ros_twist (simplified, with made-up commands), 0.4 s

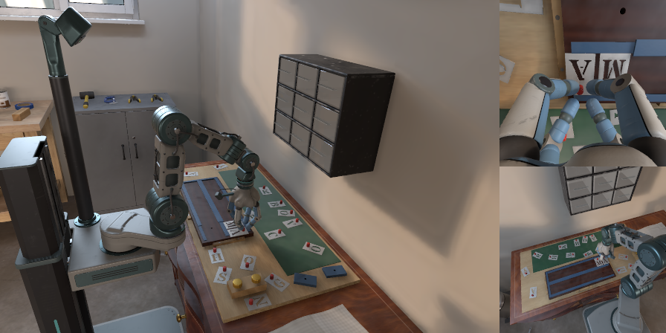R 476 -58 62, 0 0 -100, 71 70 0, 22, tips 0 -20 157, 20 0 157, 0 20 157, -21 0 158. Base. Camera 91 -989 775, 36 83 -43, 93 -37 4

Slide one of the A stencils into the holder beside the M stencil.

twist: {linear: {x: -0.002, y: -0.008, z: -0.024}, angular: {x: 0.00, y: 0.00, z: 0.00}}
gripper: {position: 0.017}
thumb: {thumb_x: 0.000, thumb_y: 0.008, thumb_z: 0.000}
index: {index_x: -0.008, index_y: 0.000, index_z: 0.001}
middle: {middle_x: 0.000, middle_y: -0.010, middle_z: 0.000}
ring: {ring_x: 0.009, ring_y: 0.000, ring_z: 0.001}
cmd_vel: {linear: {x: 0.000, y: 0.000}, angular: {z: 0.000}}
